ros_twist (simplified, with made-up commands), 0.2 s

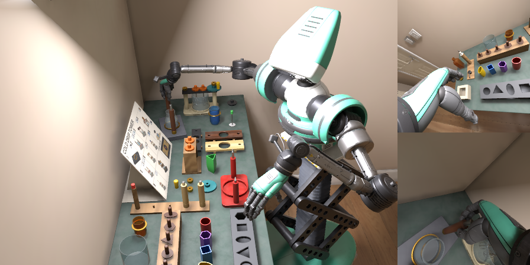R 398 -717 161, -1 0 -100, 15 -99 0, 17, tips 14 31 124, 23 63 125, 6 64 125, -10 41 57, -21 40 52. L 471 371 309, 0 0 -100, -100 0 0, 96, tips 15 12 123, 21 -106 124, 4 -106 125, -12 -107 122, -28 -104 102. Base. Camera 991 1209 1226, -31 -78 -54, -91 41 -8

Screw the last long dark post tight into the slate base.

right_twist: {linear: {x: -0.002, y: -0.006, z: -0.001}, angular: {x: -0.02, y: -0.01, z: -0.89}}
right_gripper: {position: 0.003}
right_thumb: {thumb_x: 0.000, thumb_y: 0.000, thumb_z: 0.000}
right_index: {index_x: 0.000, index_y: 0.000, index_z: 0.000}
right_middle: {middle_x: 0.000, middle_y: 0.000, middle_z: 0.000}
right_ring: {ring_x: -0.005, ring_y: 0.004, ring_z: -0.004}
right_little: {little_x: 0.000, little_y: 0.000, little_z: 0.000}
left_twist: {linear: {x: 0.000, y: 0.000, z: 0.000}, angular: {x: 0.00, y: 0.00, z: 0.00}}
left_gripper: {position: 0.096}
left_thumb: {thumb_x: 0.000, thumb_y: 0.000, thumb_z: 0.000}
left_index: {index_x: 0.000, index_y: 0.000, index_z: 0.000}
left_middle: {middle_x: 0.000, middle_y: 0.000, middle_z: 0.000}
left_ring: {ring_x: 0.000, ring_y: 0.000, ring_z: 0.000}
left_little: {little_x: 0.000, little_y: 0.000, little_z: 0.000}
cmd_vel: {linear: {x: 0.000, y: 0.000}, angular: {z: 0.00}}
